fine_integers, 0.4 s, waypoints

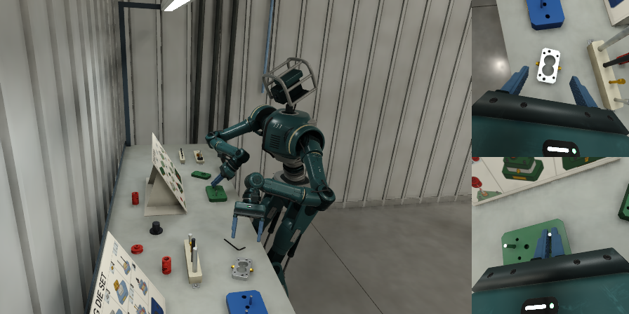R 410 -38 45, 67 -13 -73, -21 -98 -1, 6. L 489 549 108, 33 52 -79, 83 -56 -2, 82. Base. Camera 968 1523 817, -37 -86 -35, -92 38 6
40983,-3802,4470,28510,-3047,11186,623,48913,54909,10813,-23847,-12634,-8107,8200,0,0,0

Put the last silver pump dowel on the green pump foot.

40944,-3821,4182,28555,-3072,11084,0,48887,54910,10533,-23845,-12635,-8105,8200,-27,9,-1
